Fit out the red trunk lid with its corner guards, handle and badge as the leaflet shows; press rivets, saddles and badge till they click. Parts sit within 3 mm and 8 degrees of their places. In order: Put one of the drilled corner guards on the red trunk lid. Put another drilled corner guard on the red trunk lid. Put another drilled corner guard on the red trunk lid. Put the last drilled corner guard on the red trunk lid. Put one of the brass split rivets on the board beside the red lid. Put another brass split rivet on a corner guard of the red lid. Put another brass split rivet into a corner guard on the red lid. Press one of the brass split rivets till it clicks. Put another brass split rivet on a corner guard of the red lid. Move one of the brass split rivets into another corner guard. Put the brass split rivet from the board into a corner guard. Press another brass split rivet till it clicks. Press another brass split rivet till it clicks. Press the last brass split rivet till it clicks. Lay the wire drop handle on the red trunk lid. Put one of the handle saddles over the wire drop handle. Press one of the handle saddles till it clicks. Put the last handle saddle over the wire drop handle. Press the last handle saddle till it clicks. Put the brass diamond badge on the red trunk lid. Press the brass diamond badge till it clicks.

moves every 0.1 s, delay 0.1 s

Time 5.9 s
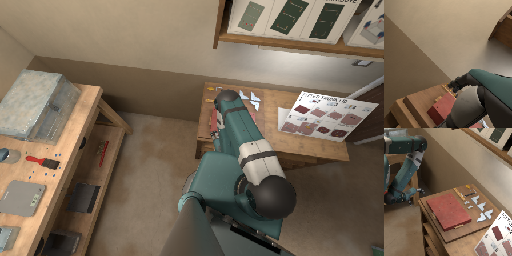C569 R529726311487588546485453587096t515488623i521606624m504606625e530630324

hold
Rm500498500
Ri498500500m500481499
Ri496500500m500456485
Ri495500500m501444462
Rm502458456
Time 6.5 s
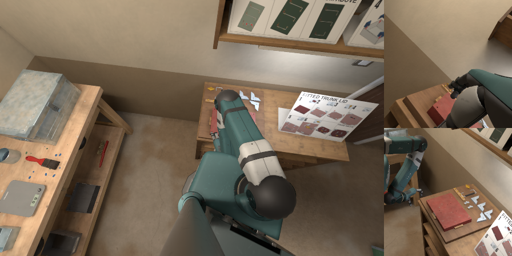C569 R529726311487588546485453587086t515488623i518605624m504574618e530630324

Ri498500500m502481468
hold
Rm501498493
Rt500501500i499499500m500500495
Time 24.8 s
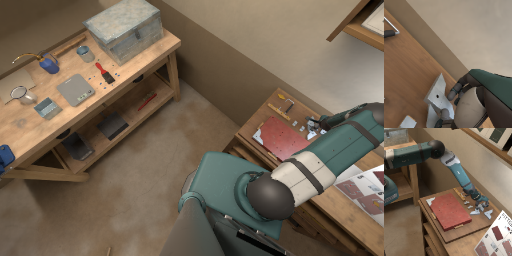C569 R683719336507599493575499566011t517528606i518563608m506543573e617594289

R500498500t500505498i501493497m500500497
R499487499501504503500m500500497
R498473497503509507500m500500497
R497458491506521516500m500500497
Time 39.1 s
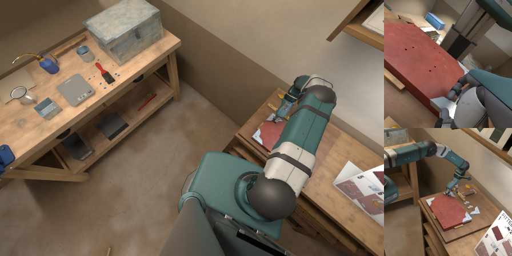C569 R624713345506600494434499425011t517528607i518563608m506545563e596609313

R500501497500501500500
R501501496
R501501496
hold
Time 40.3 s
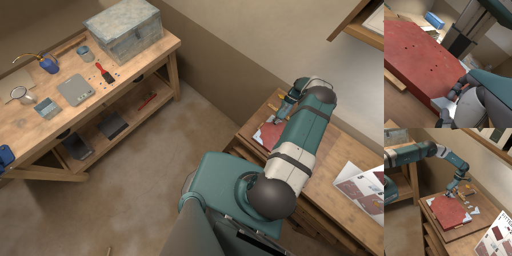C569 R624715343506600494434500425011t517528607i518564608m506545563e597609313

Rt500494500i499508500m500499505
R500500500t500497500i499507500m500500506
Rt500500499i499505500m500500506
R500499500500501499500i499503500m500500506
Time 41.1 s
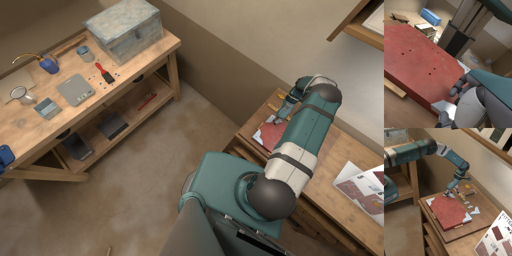C569 R626711343514599493427505432020t516523606i517573607m506543573e597603312

R523491494502541474500i500498500
R522496494503542476500
R521499494504543478500
R521500495505544480500
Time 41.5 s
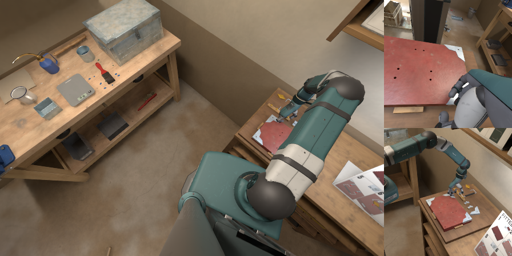C569 R637707339542587476409541489019t516523606i517570607m506544574e600590307

R523500495506544482500
R524501494508545484500
R524500493509546485500
R524499493511547487500
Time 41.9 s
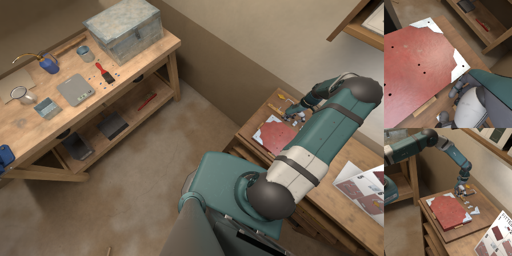C569 R646707337542580458431559542019t516523606i517570607m506544574e603586303

R525499494513547488500
R525500493514547490500
R524499492516546491500
R524499492517546493500
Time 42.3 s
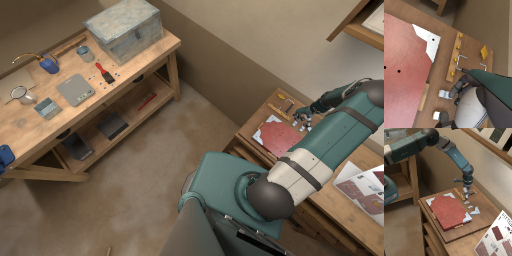C569 R655707334522583449487555583019t516523606i517570607m506544574e607582297

R523501491519545494500
R523504491520543495500
R522507492521541496500
R521510492522539497500
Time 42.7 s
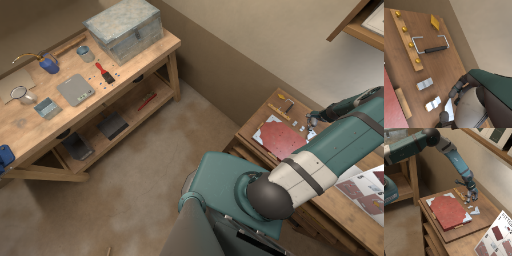C569 R665707331500594466548530582019t516523606i517570607m506544574e611579291

R519512492523536497500
R517513493522532498500
R512511495516522498500
R506508496509511499500
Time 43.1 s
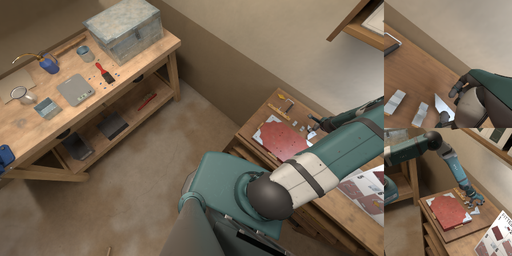C569 R674713329494600504588504547019t516523606i517570607m506544574e616584287

R502504498
hold
R500500500500500500500
R500500500
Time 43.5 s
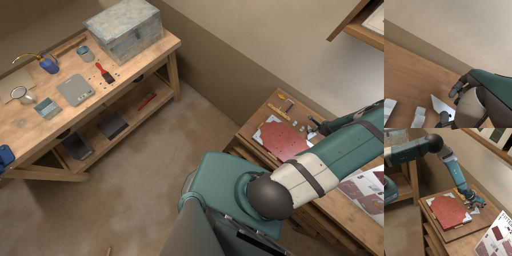C569 R675714329495599509591501541019t516523606i517570607m506544574e617585286

R500501500
R500506500
R500511500
R500512500
R500510500t501504500i501495500
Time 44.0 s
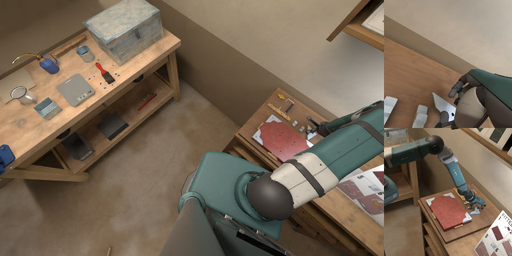C569 R675718329495599509591501542019t516523606i517570607m506544574e617588287

R500505500
Rt501504500
Ri500495500
Rt500502500
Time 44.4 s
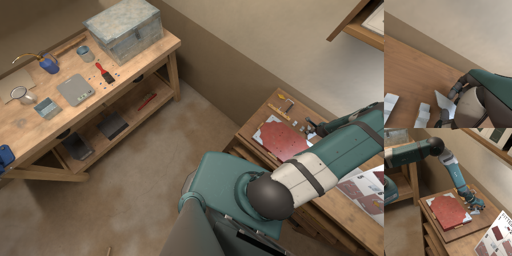C569 R675719329495599509591501542013t517527606i518566607m506544574e618589287

Rt500502500i500495500
Rt500500499i500499499
Rt500502498i501497498m500500498
Rt500505498i501495497m500500497
Rm500500497
R501500500t500506498i501493498m500500497
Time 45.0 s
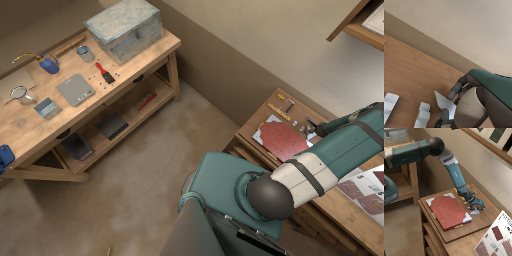C569 R675719329495599509591501542011t517527606i518564608m507544572e618589287

R506499502501501500500m500500497
R513497504502503500500i501493497m500500497
R519498505503505501500
R524499506503506501500m500500497
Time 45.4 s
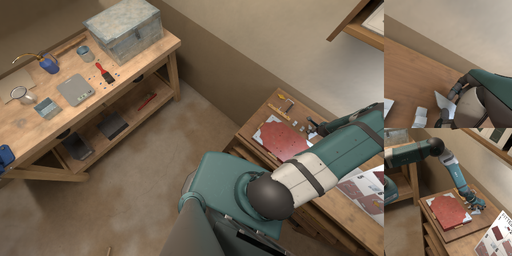C569 R677719330495599510592501540011t517528607i518564609m507544569e618590287

R526500507504506501500
R524500507504506501500
R517501505503505501500m500500497
R509502502t500504498i501495498m500500498
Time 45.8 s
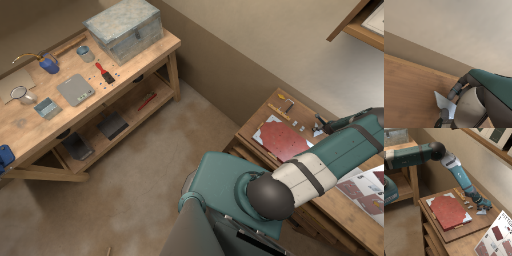C569 R688719333494598516595501530011t517528607i517564608m507544566e620597286

R504502500t500501499i500498499m500501500
Rt500499500i500501500m500500502
Rt499496500i499503500
Rt499494501i499506500
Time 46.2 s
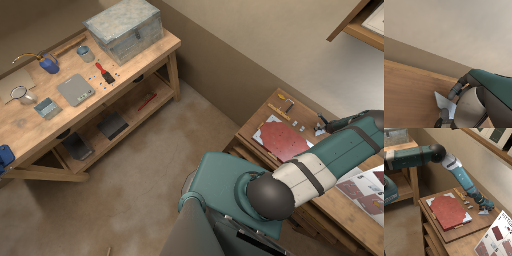C569 R690719334494598517596501529012t518527607i517564608m507544566e621598286

Rt499496500i499506500m500500504
Rm500500506
Ri500501499m500500506
R500498500m500500504
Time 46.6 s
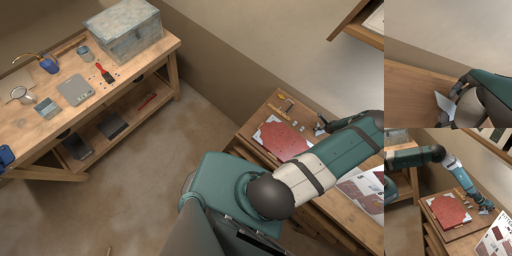C569 R690719334494598517596501529019t517523607i517570608m507544569e621598286

R500489497500499497500m500500503
R500481490500496492500
R500482474498491480500
R500488463496488471500
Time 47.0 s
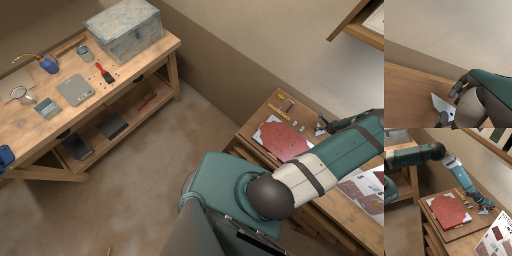C569 R690714331502599517594492533019t517523607i517570607m507544574e620591283

R499496472496492477500
R500502488498496489500
R500504496
R500501499500500499500
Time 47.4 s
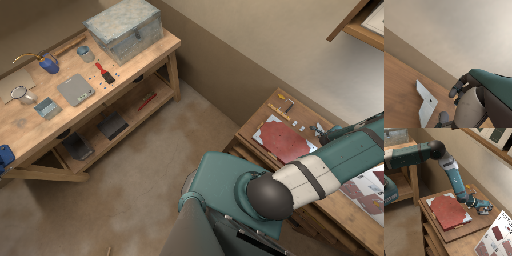C569 R691713321527595514585469544019t517523607i517570607m507544574e622591281

R500500499
hold
R500502500
R499511500
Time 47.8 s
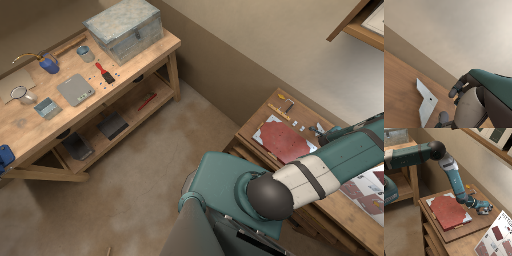C569 R691713321528595514585469543019t517523607i517570607m507544574e622591281

R497519500
R494518504500499500500
R491510510500498500500
R489504516500496500500
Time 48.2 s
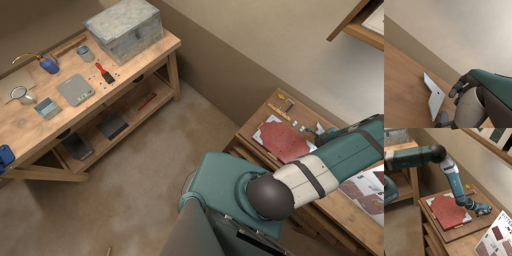C569 R689719322527595515584469544019t516523607i517570607m507544574e622597283

R490501522500496500500
R495500525500496500500t501501499
R500500526500496500500
R506500526500496500500
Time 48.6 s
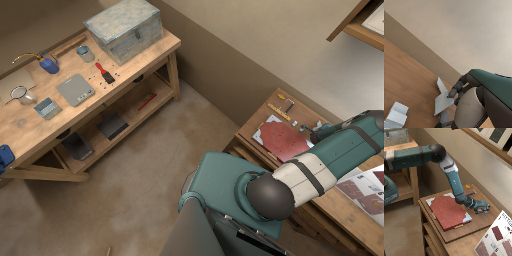C569 R687719331526595516581469549019t517523606i517570607m507544574e620598287

R509498523499497500500
R506491513495496500500
R503483503489493500500
R503484499478485500500
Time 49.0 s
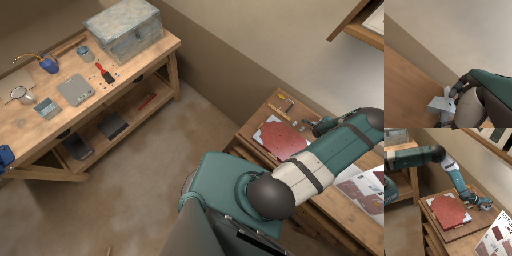C569 R689718338525596514579471554018t517523606i517570607m507544574e619599289

R505490498471478501500
R505496499476481502500
R503500499486489502500
R501501499494495501500
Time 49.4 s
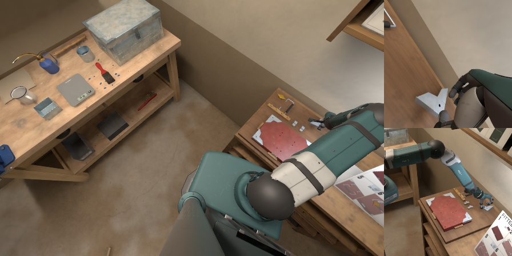C569 R691714337524596486560497580018t517524606i517570607m507544574e618594289

R500500500
hold
hold
R494501504496491493500
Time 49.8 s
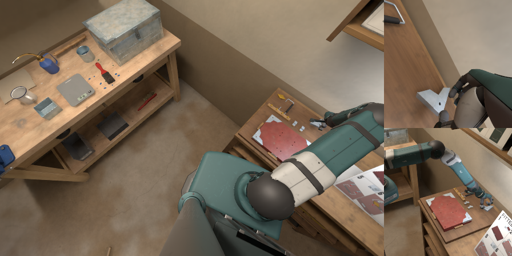C569 R691714337524596484558499581018t517524606i517570607m507544574e618595289

R489503508493482487500
R490505508493484487500
R494508505496490491500
R497510502498495496500
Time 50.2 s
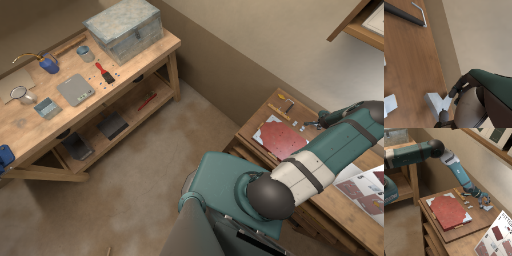C569 R688716339543589483540499592018t517524606i517570607m507544574e616595291

R498510501t500505500i500495500
R499506501
hold
Ri500495500
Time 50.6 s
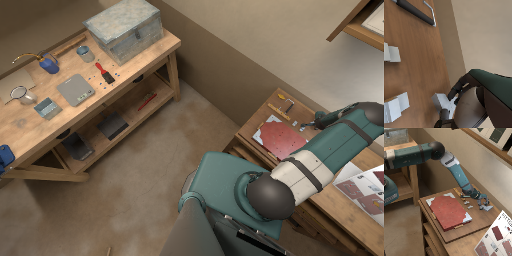C569 R688719339544588483538499592012t517528606i517566608m507544574e616598292

Rt500501500i500495500
Rt500499500i500499500
Ri500499499m500500499
Rt500503499i500497498m500500497
R500498499t500506498i501493497
R498488497t501506498m500500497
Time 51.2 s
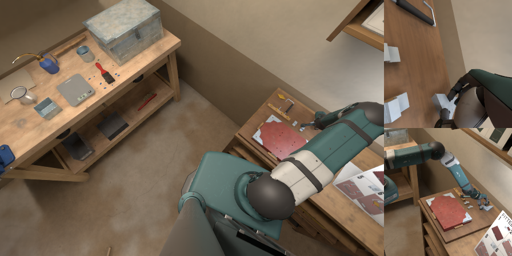C569 R688718340544588483538499592011t517528606i518564608m507544572e616598292

R493478491m500500497
R482470477500502500500t501504499i501497499m500500497
R471470462500503500500i500498500m500500497
R463481451500504501500t500501502i500498503m500500505
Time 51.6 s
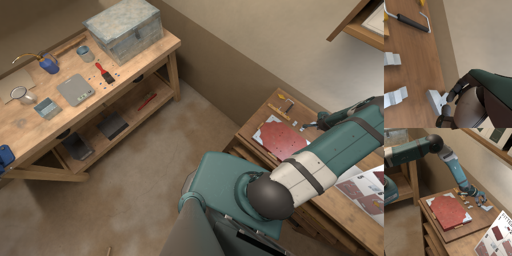C569 R680707330544588482540498592000t518535604i519557605m507544568e614582288

R469494457500504501500t499502502
R485500478t499503502i500497502
Rt500504500i501495500
Rt500504500
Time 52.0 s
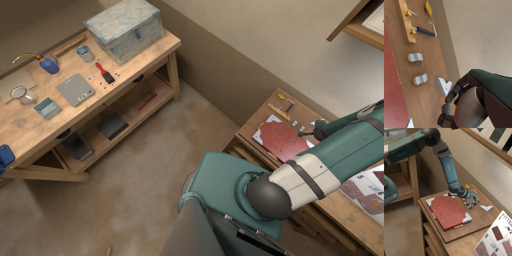C569 R672705320543588481543498590000t517537606i519555608m507544574e613576285

R504502507506505501500t500490500i498513500
R514507524519516505500t499486500i498519500
R524513538530525509500t499486501i497516500
R527516542534526511500
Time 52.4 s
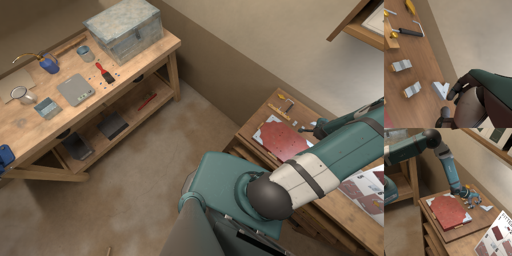C569 R676708327536593491557486581012t517528606i518566608m507544574e614579286

R522515535529522509500t500497500
R512511521519513506500
R504506509509506502500
hold
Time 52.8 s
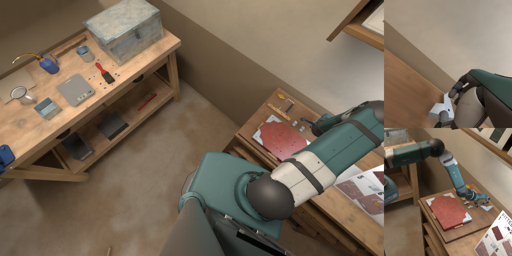C569 R683714340525595517579470554018t517524607i517570608m507544574e617593290

R500500501
hold
hold
R501508500
R502516501
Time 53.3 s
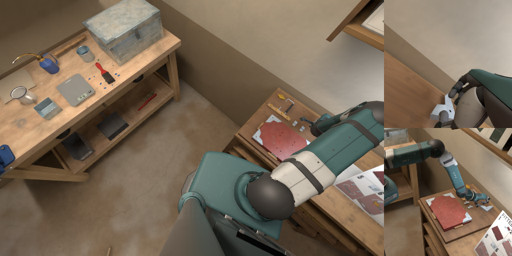C569 R684715340526595518578469554018t517524606i517570608m507544574e617595290

R502516503
R502510506500499500500
R504504509
R506501513500499500500
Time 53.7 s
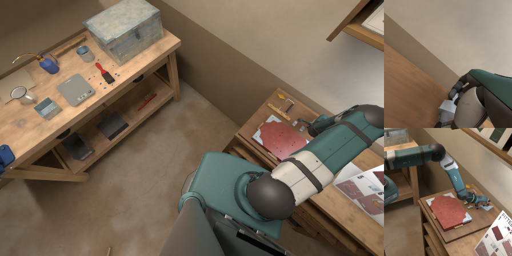C569 R684720342525595517578469554018t517524606i517570608m507544574e617600291

R508500514500499500500
R509498513500499500500
R506491507497498501500
R503484499492496502500
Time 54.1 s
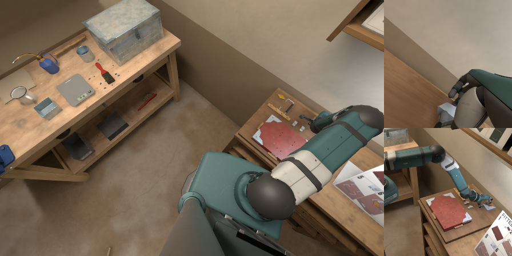C569 R688719347524595517577470556018t517523606i517570608m507544574e617602292

R505484494483492506500
R507490493477488510500
R506496495481490509500
R503499497490494505500
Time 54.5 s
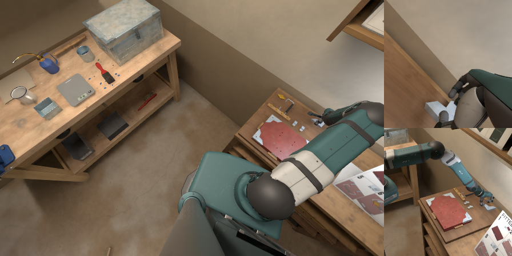C569 R689714344515599495571493570018t517523606i517570608m507544574e617597291

R501500498
hold
hold
hold
R500507500500501501500
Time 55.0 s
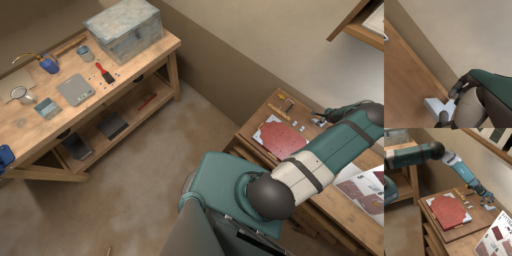C569 R690714343512599490569499573018t517523606i517570608m507544574e617597291

R500512499501502501500
R501513499
R501509500t501505500i501495500
R500505500
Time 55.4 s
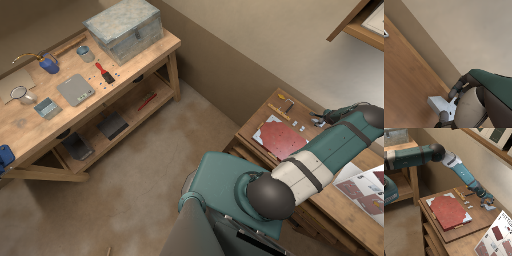C569 R690718343511599490570499571018t517523606i517570608m507544574e617601291

Ri501495500
R500500500i500495500
Ri500497500
Rt499499499i500498498
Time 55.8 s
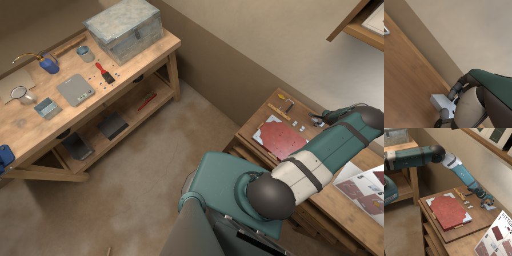C569 R690719343511599491570499571012t518528607i518565608m507544574e618602291

Rt500502498i501496497m500500497
Rt500504498i501495497
R499498500m500500497
R497487497t500505498i501493498m500500497
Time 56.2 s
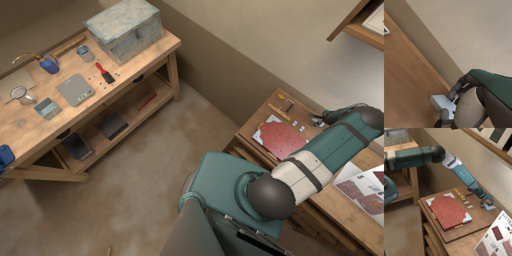C569 R690719343511599490570499571012t518527606i518564608m507544572e618602291

R493474491499499499500m500500497
R482466476498498498500m500500497
R471466462497497496500
R461478450496496495500m500500497
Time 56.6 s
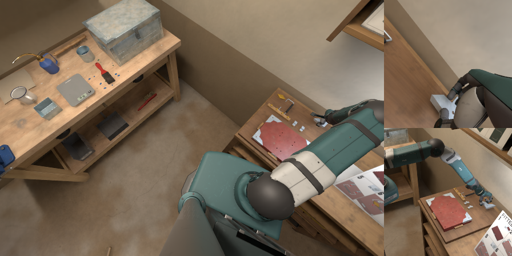C569 R685708336514598489569498573011t518528607i517564608m507544568e615583287

R455492443495496495500
R454500440495496495500
R454501440494497494500m500500497
R454501439494497494500
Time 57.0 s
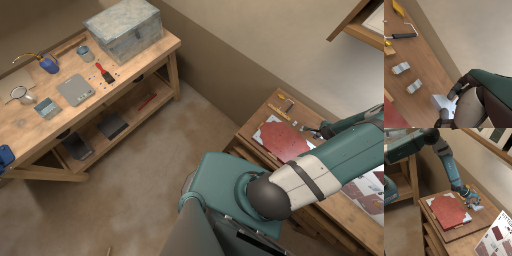C569 R669704316522596485565497576011t518528607i517564609m507544566e613572282

R453501439494498495500
R455502440494499495500m500501499
R457504442494500495500
R462507447494501496500
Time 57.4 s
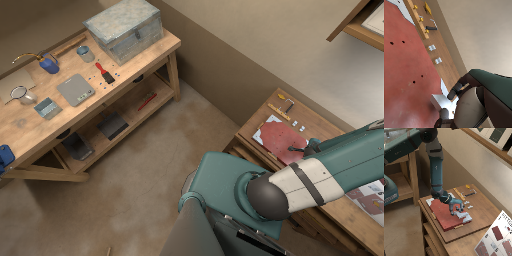C569 R647704287532592478562497579012t518528607i517564609m507544563e615567273

R468510456495502496500
R479510470
R489508484498501499500
R496505492
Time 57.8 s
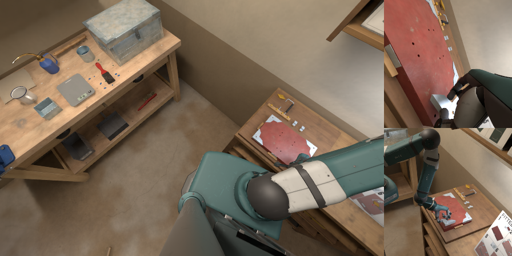C569 R636707272536589472563499577012t518528607i517564609m507545563e620574269

R499501497499500500500
R500500499
hold
R500501500
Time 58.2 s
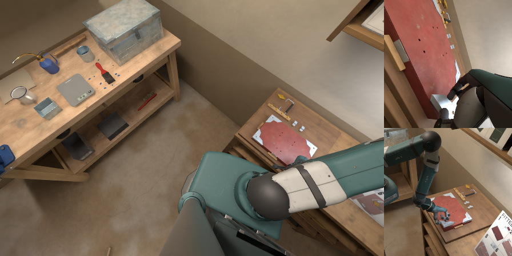C569 R635708271536589471563499577012t518528607i517564609m507545563e621574268

R501507500498498498500
R501513500497496496500
R500515501498497497500
R499512502499498499500
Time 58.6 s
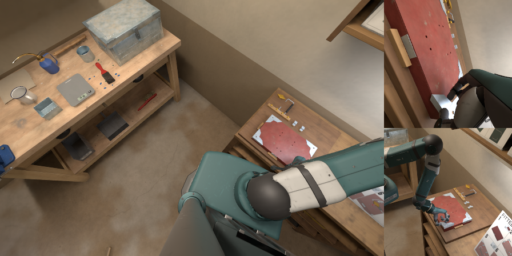C569 R635713271540587470560499580012t518528607i517564609m507545563e623580269

R499506503
R499502503500499500500
R499502504500499500500
R499502504
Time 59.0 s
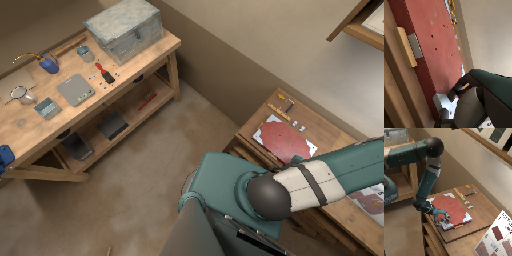C569 R635714272541586471559499581012t518527607i518564608m507545563e623582271

hold
hold
hold
R500502501499499500500
hold
